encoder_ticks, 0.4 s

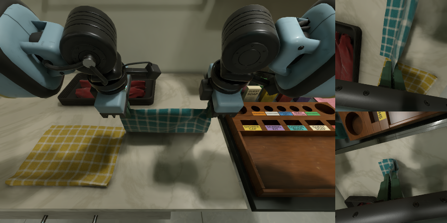R joints 134 34 -85 113 87 -93 -10, 503 -116 925, 26 0 -97, -97 1 -26, 3. L joints 134 33 -86 113 -93 93 -10, 502 111 924, 26 0 -97, -97 0 -26, 3. Torso joints 299. Base. Head 0 45. Camera 228 0 1202, 71 0 -71, 0 -100 0
3577,2431,1075,3336,3041,984,1931,3,3578,2422,1072,3333,993,3110,1935,3,299,0,0,2048,2048,2559

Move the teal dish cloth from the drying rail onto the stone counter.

3541,2456,1037,3487,2979,1010,2058,4,3533,2449,1043,3484,928,3090,2059,4,300,0,0,2048,2048,2559
